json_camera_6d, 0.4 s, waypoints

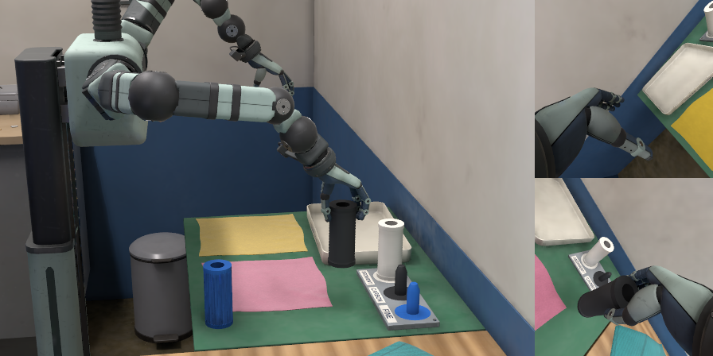R 146 72 1641, 1 95 30, 94 -11 32, 50, tips 13 12 105, 18 77 107, 3 72 105, -10 72 103. L 9 -208 2133, 1 95 31, -99 4 -10, 81, tips 13 10 103, 18 -89 104, 3 -89 105, -11 -90 102. Base. Camera 780, -1 -95 -30
{"right": {"position": [0.146, 0.072, 1.641], "rotation": [-0.342, -0.277, 0.898, 0.940, -0.110, 0.324], "gripper": 0.050, "thumb": [0.013, 0.012, 0.105], "index": [0.018, 0.077, 0.107], "middle": [0.003, 0.072, 0.105], "ring": [-0.010, 0.072, 0.103]}, "left": {"position": [0.009, -0.208, 2.133], "rotation": [0.110, 0.303, -0.947, -0.994, 0.043, -0.102], "gripper": 0.081, "thumb": [0.013, 0.010, 0.103], "index": [0.018, -0.089, 0.104], "middle": [0.003, -0.089, 0.105], "ring": [-0.011, -0.090, 0.102]}, "base": [0.000, 0.000, 0.000]}

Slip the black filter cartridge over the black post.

{"right": {"position": [0.277, 0.065, 1.693], "rotation": [-0.275, -0.285, 0.918, 0.961, -0.100, 0.257], "gripper": 0.035, "thumb": [0.013, 0.027, 0.102], "index": [0.018, 0.075, 0.107], "middle": [0.003, 0.062, 0.104], "ring": [-0.010, 0.072, 0.103]}, "left": {"position": [0.010, -0.208, 2.133], "rotation": [0.110, 0.301, -0.947, -0.994, 0.044, -0.102], "gripper": 0.081, "thumb": [0.013, 0.010, 0.103], "index": [0.018, -0.089, 0.104], "middle": [0.003, -0.089, 0.105], "ring": [-0.011, -0.090, 0.102]}, "base": [0.000, 0.000, 0.000]}
